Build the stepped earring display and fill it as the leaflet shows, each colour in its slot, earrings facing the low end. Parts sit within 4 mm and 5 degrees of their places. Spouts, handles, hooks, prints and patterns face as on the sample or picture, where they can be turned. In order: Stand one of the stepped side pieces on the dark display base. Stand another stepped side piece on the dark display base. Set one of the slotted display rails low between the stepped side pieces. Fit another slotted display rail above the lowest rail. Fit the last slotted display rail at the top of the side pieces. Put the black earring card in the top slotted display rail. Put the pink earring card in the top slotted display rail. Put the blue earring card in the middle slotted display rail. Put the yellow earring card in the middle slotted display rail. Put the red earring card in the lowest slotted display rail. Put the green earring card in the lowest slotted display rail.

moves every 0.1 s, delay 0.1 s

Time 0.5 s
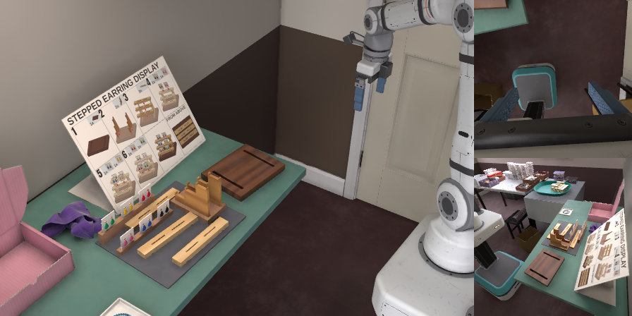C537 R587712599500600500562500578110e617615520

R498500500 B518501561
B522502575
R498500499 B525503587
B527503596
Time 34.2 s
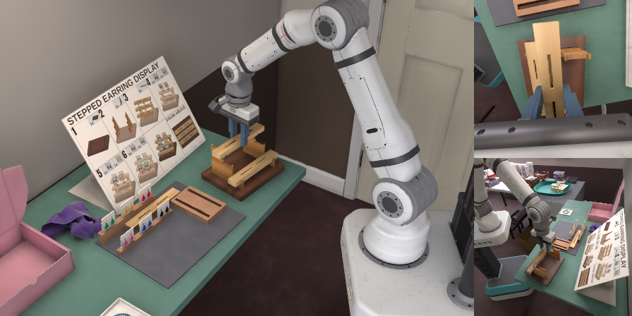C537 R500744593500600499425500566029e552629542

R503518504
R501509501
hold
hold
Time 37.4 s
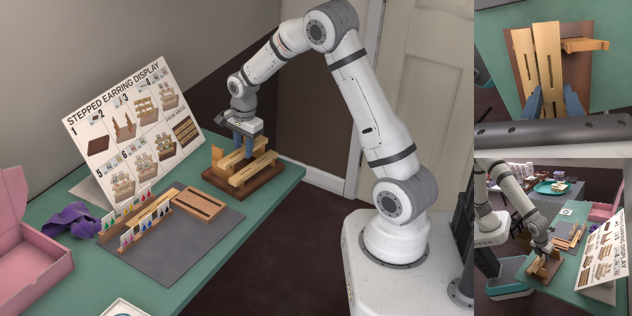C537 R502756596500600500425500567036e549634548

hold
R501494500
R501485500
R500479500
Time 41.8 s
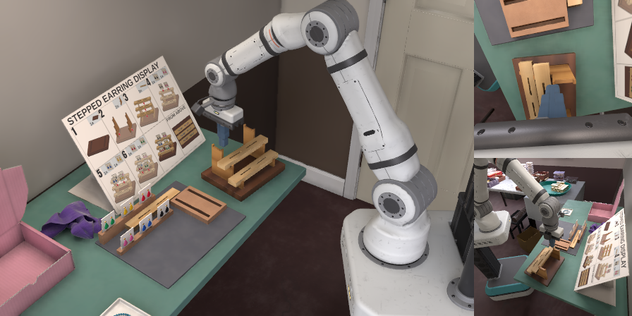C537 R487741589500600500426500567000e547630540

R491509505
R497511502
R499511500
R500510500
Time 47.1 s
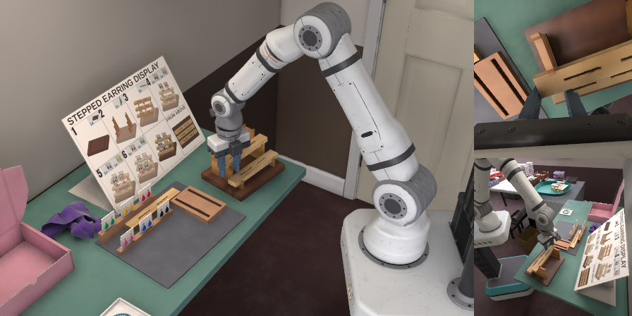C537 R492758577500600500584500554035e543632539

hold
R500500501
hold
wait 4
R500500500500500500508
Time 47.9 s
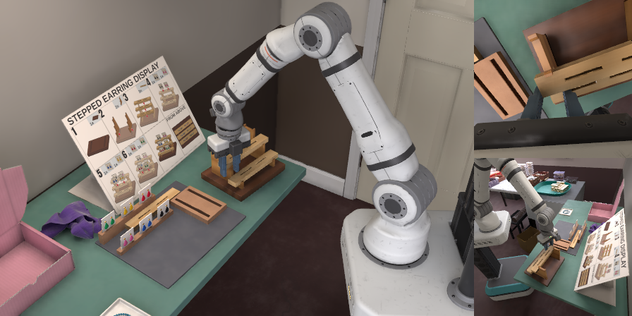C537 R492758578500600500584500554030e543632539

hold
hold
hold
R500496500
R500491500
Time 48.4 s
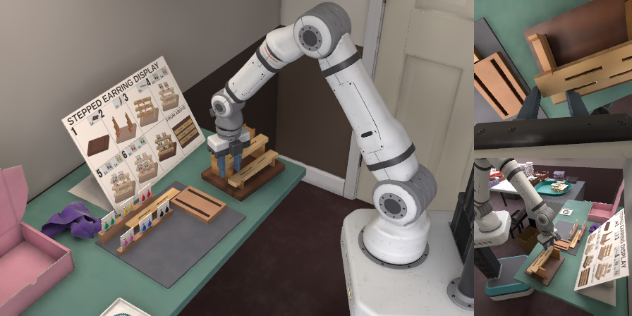C537 R492758578500600500584500554038e543632539

R500485500
R500482500
R500483502
R499488506
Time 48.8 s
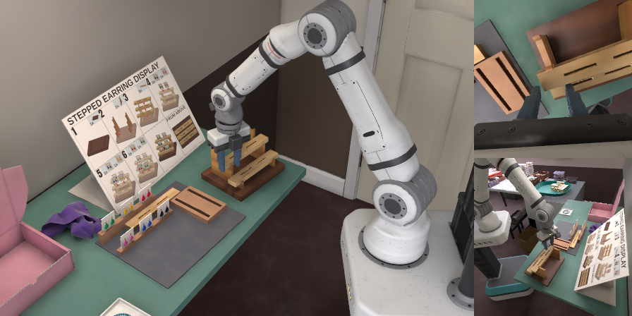C537 R492753578500600500584500554038e546630537

R498494510500500500462
R497498513
R497500512
R498501509
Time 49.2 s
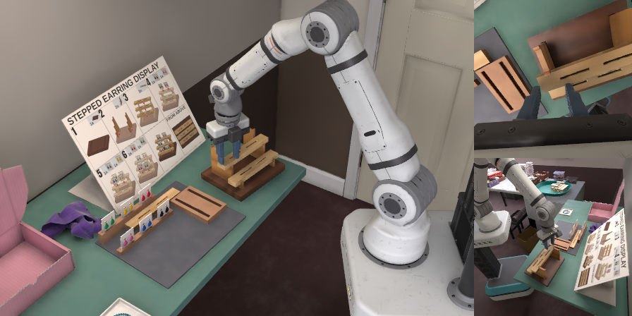C537 R491749581500600500584500554035e547630538

R499501505
hold
hold
R500500500
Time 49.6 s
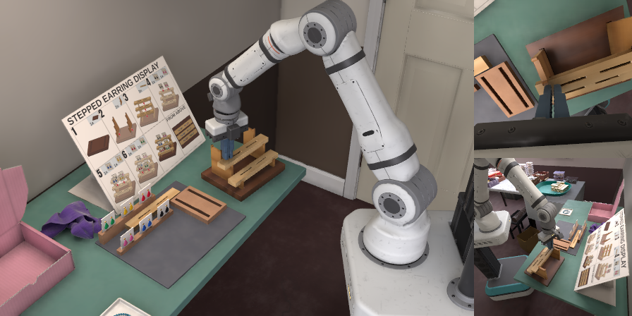C537 R491750584500600500584500554000e546631540

hold
hold
R500503500
R500506500
R500507500
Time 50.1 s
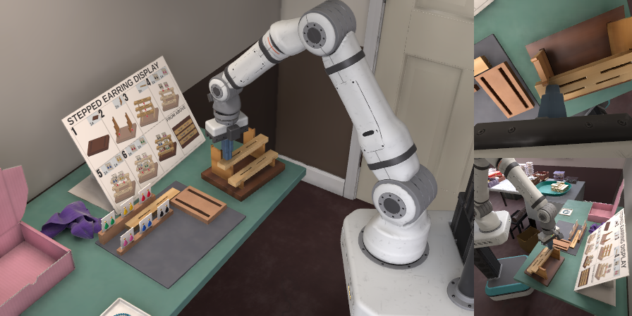C537 R491751584500600500584500554000e546631540

R500506499
R500507499
R500508500
R500509500
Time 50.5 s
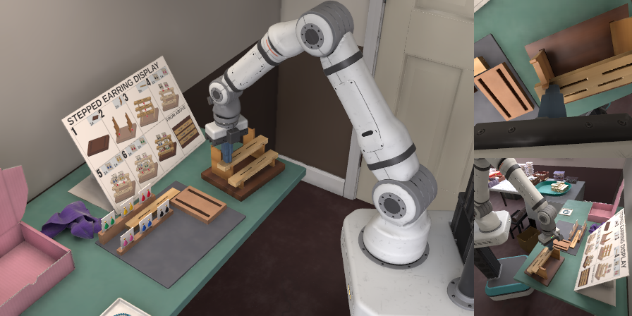C537 R490753584500600500584500554000e545632541

R500511500
R500512500
R500511500
R500506500
R500500500
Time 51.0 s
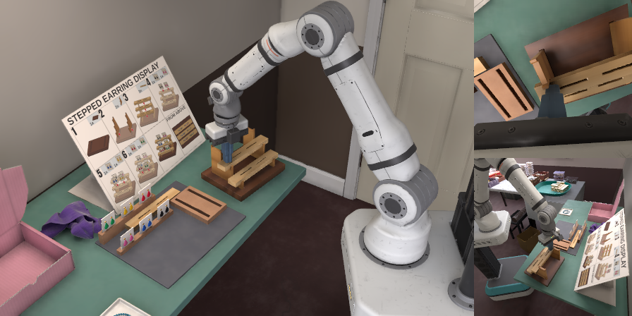C537 R490753584500600500584500554000e544632541

R500494500
R500489500
R500491500
hold
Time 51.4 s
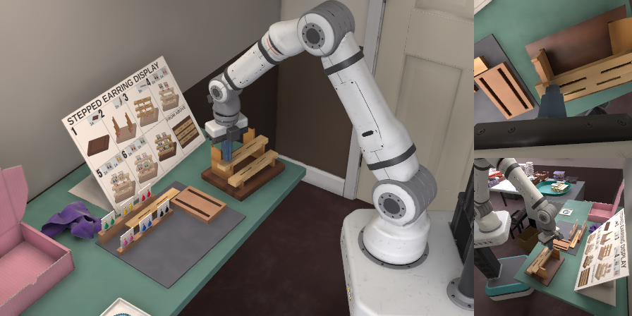C537 R491750584500600500584500554000e546631540

hold
hold
R498490498500498500500
R495481497500495500500
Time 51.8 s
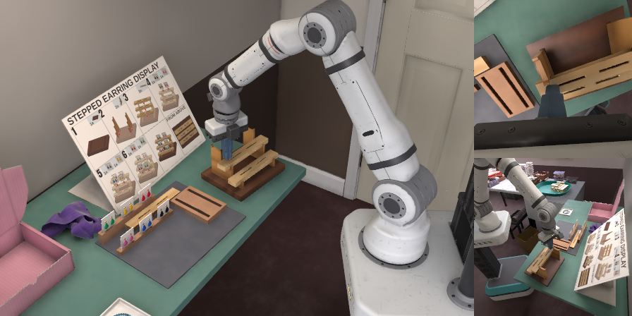C537 R490750584500600500584500554000e546631540

R489478493500487500500
R482482488500479500500
R472491483500470500500
R466499479500463500500
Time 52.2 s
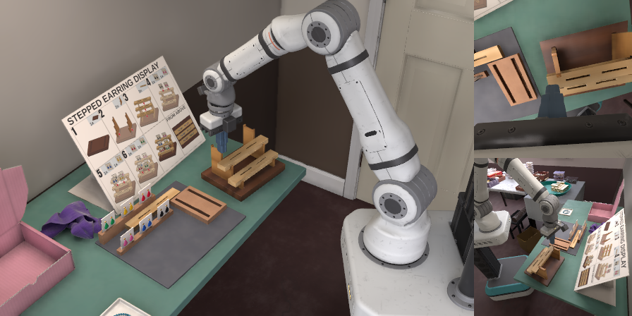C537 R486741581500600500573500569000e547629536

R460509475500456500500
R456517472500450500500
R453524470499447500500
R452528470499447500500
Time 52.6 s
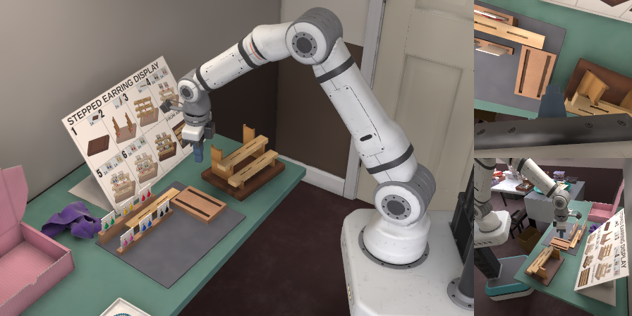C537 R469744570500600500517500599000e537634533

R454530472500450501500
R458530474500453501500
R466529478500461501500
R473527483500469501500
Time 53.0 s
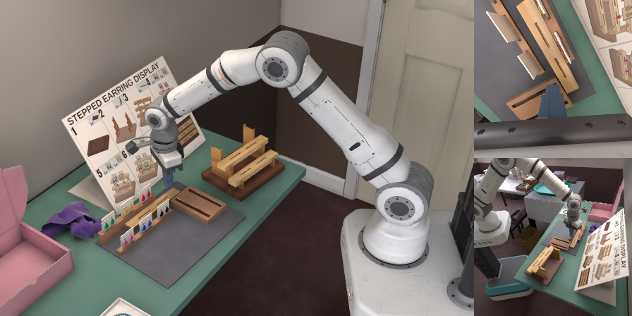C537 R449757558500600500445500583000e521646530

R483521489500480501500
R490515494500489501500
R496507498500495501500
R499502499
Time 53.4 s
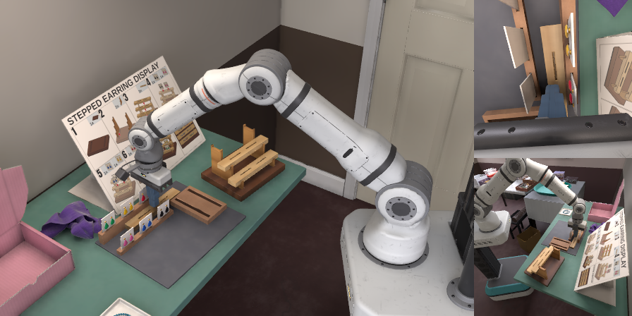C537 R441766552500600500420500560000e514655529

R501500500500500500500
hold
R500500500
hold
R500502500
R500505500
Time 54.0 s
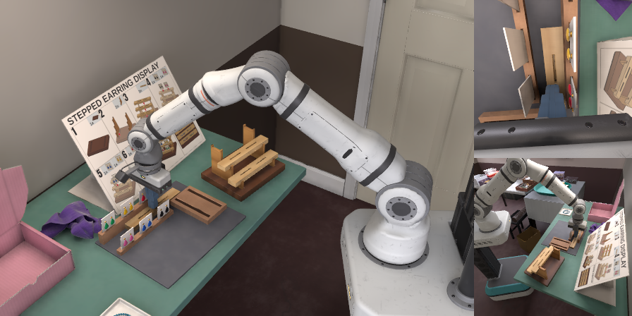C537 R441767552500600500420500559000e513655529

R500507500
R500506500
R499503498
R497503495
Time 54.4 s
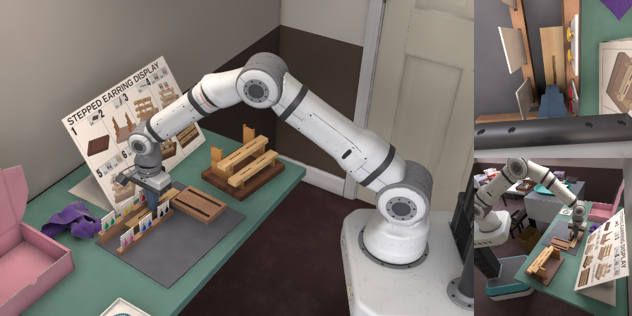C537 R440769552499600500420500559000e512656529

R492503488
R487503482
R484503478
R483503477
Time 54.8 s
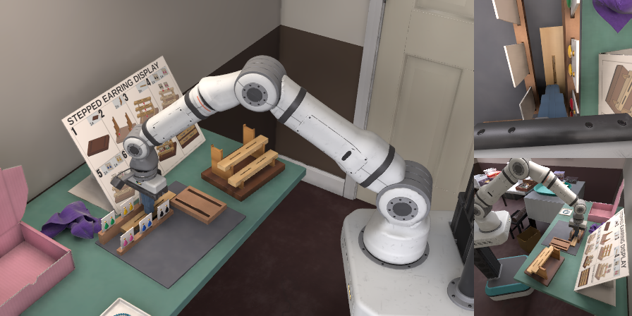C537 R437769547499600500420500559000e511658527

R483503477
R482503477
R482503476
R482503475
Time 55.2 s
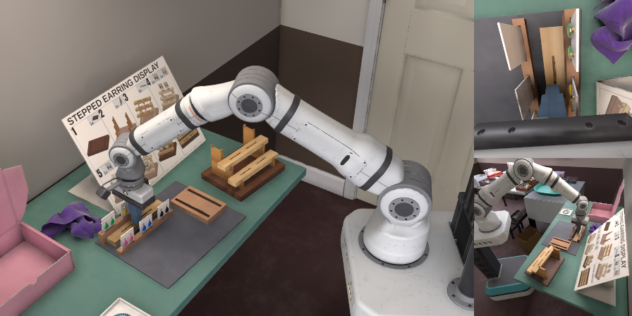C537 R430769538500600500420500559000e507662521

R482503476
R482503476
R483503476
R483503476
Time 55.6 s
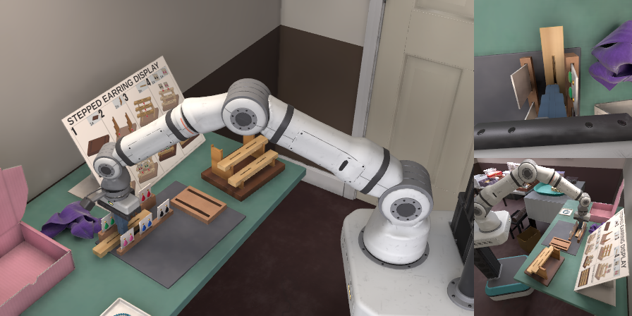C537 R423769528500600500419500559000e503666516

R485503480
R489503485
R492501490
R493497493
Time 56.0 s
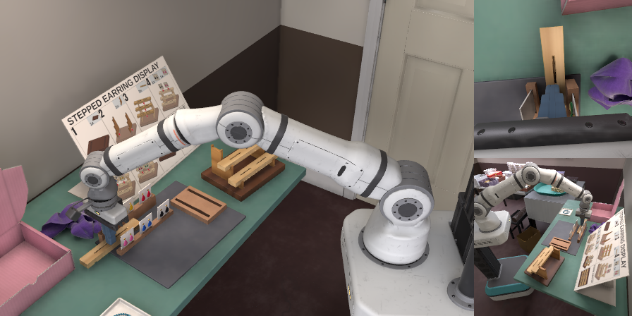C537 R417769520500600500420500559000e501671512

R493494494500501500540
R492492495500501500540
R493494496500500500540
R497497498500500500537
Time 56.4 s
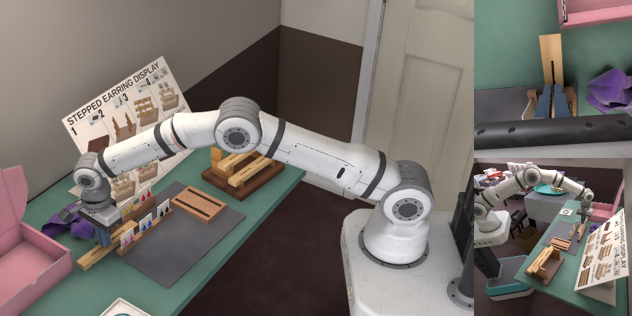C537 R414767517500600500420500560009e499673510

hold
hold
R500500500
hold
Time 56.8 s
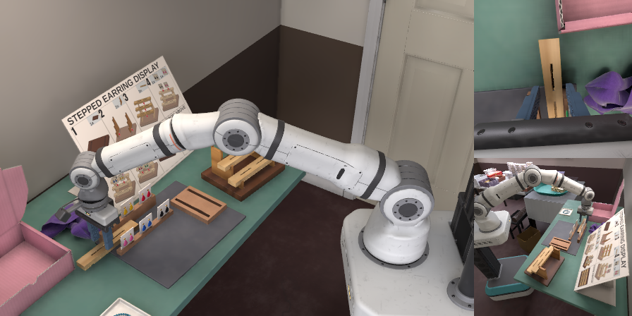C537 R413766516500600500420500560045e499674510

hold
R499505498
R497511496
R497514497
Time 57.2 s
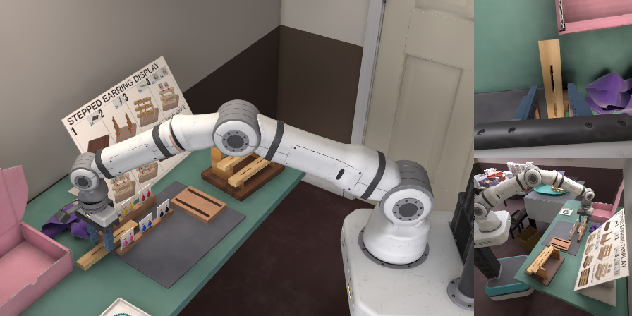C537 R413768516500600500420500560046e499675510

R498512498499500501460
R500507499499500501460
R501504500500500500460
R500501500500500500466
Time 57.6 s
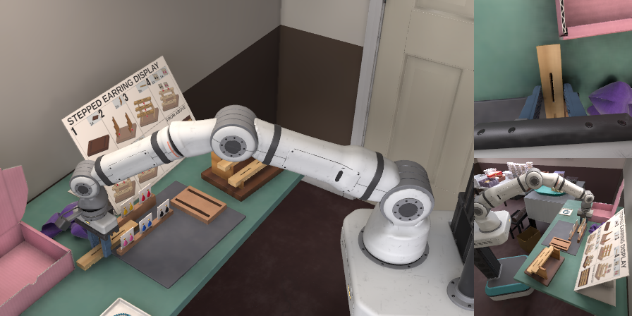C537 R412772515499600499420500560030e498678510

hold
hold
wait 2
R500491500
R500481500
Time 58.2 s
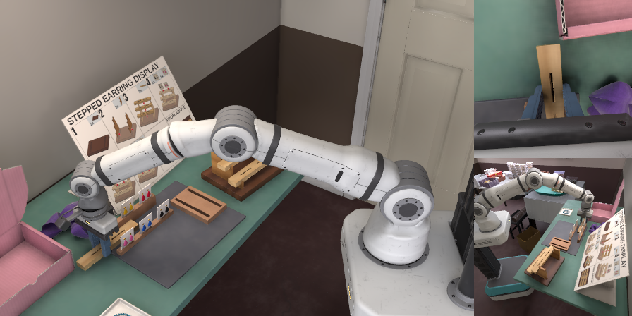C537 R412772515499600499420500560029e498678510

R501470501
R500465501
R500463500
R502465502
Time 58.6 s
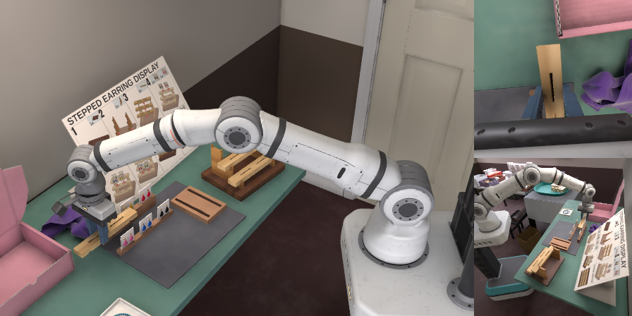C537 R412759515499600499420500560029e500672510

R510469510
R519473520
R527478529500501500500
R533482533
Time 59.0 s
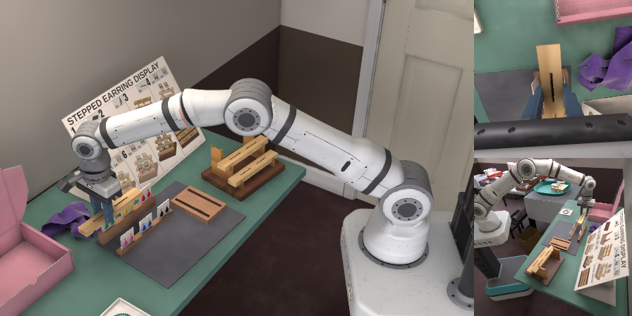C537 R417747521499600499420500560029e505662512

R536485537500501499500
R538487539501502499500
R539491540
R539493540500501500500
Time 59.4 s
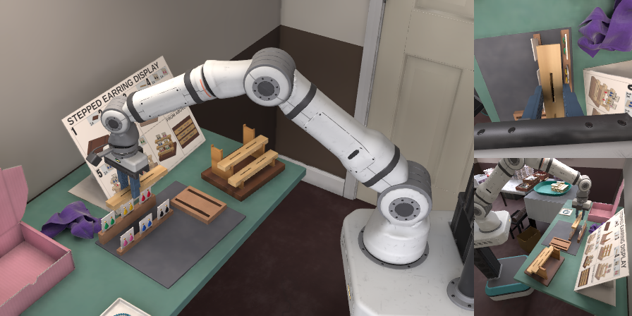C537 R433741537499600500422500562029e516649519

R539494541500501500500
R539495541
R539496540500502499500
R539498540
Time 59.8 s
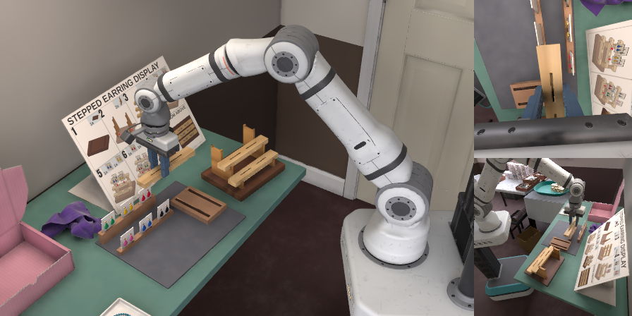C537 R450739555499600499422500563029e527639526

R539499541
R539499541501501500500
R539500540500502500500
R539501540
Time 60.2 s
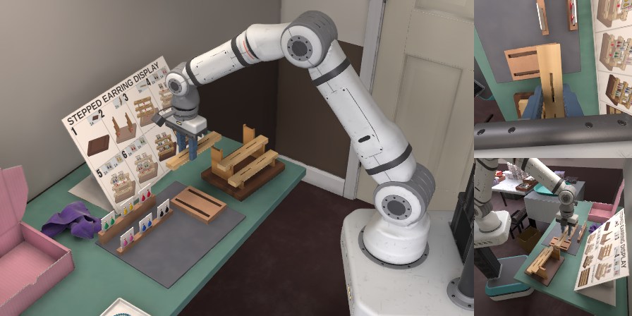C537 R466738573499600499424500565029e536635533

R538503540500501500500
R537504538501501500500
R533506534
R528507529500501499500
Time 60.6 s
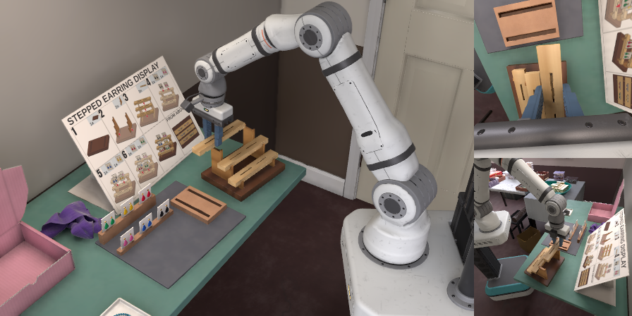C537 R482740590498600499425499566029e544633540

R520508521500501499500
R512507513
R506504505
hold
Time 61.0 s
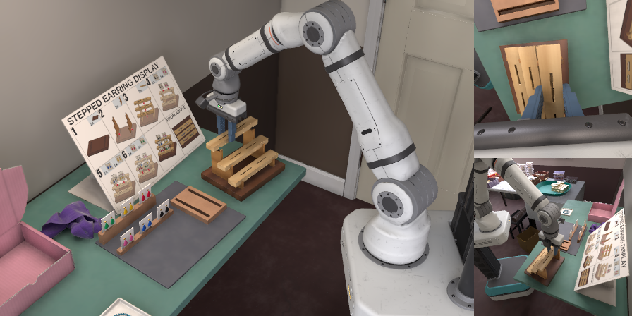C537 R490743598499600499425500567029e547634545

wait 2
R500500500
R500501500
R500503500
R500505500
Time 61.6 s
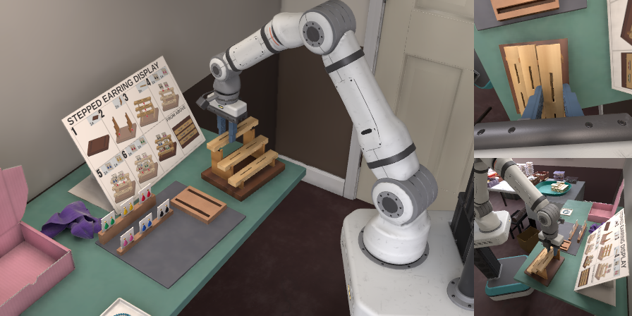C537 R490744598499600499425500567029e547634546

R500508500
R500510500
R501513500500501500500
R500514500
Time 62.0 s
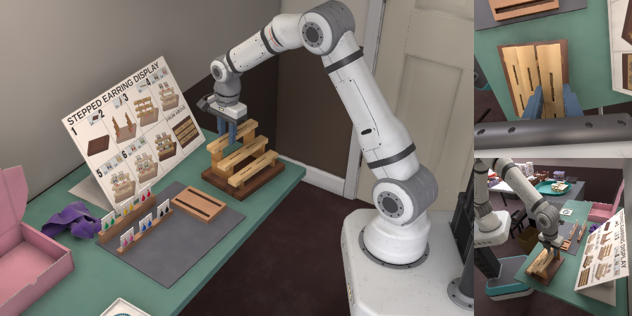C537 R490746598498600499425499567029e546634546

R500507499
R500503500
R500502500
hold
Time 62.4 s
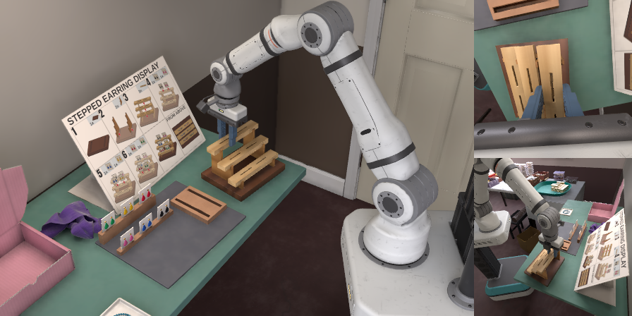C537 R490747598499600499426500567029e546635547

hold
R500502500500500500511
hold
hold
hold
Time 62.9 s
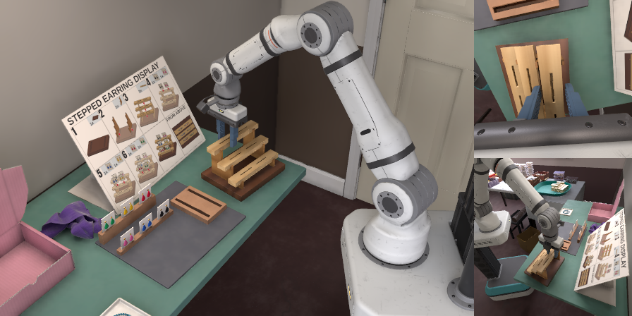C537 R490747598499600499426500567040e546635547

R500495499
R500489500
R500485500
R500485499
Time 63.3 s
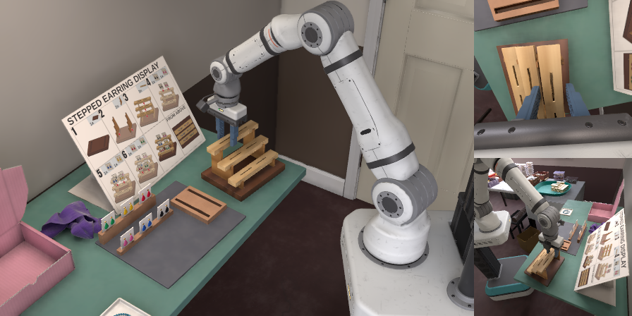C537 R490745598499600499426500567040e546634546

R494487493500499500480
R485489483
R476493472500499499500
R469498463500498499500
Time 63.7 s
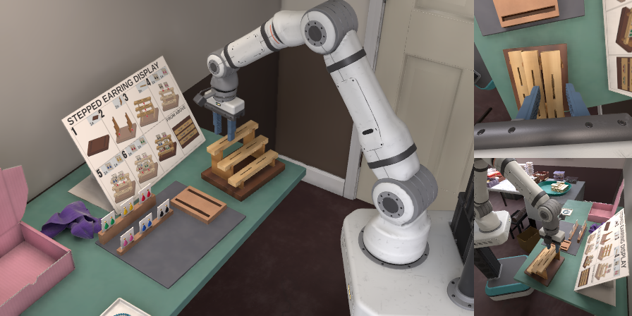C537 R487739595499600499425499566038e547632543

R465503458500497500500
R464507457
R465512458500498500500
R466516459500498500500
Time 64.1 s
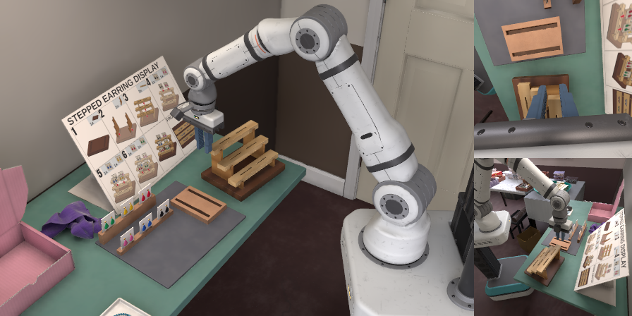C537 R473740577500600500423500564020e540633536

R466519460500498500500
R467521460500498501500
R468522462500498501500
R471520465500498500500
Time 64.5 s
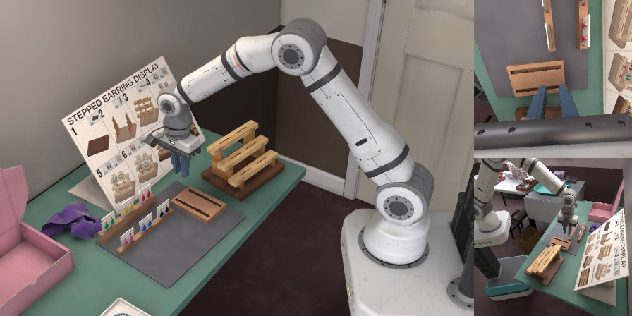C537 R458748560500600500421500562020e530638529

R477517472499498500500
R485511482
R492506491
R497502496
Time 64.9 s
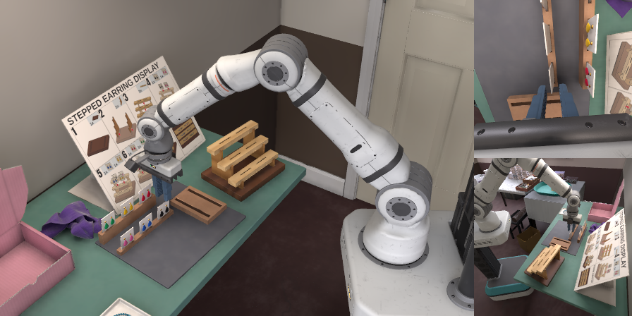C537 R448756547500600500420500560020e521644525

hold
hold
hold
hold
R500504500
